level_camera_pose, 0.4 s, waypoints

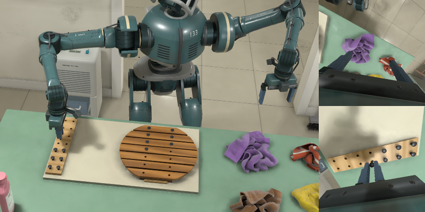R -314 1355 1355, 0 100 0, -7 0 -100, 14. L 543 1200 1450, 0 100 0, 98 0 18, 110. Base. Camera 2218, 4 66 75, 100 -6 0
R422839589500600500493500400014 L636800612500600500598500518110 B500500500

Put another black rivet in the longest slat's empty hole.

R461836586500600500493500400007
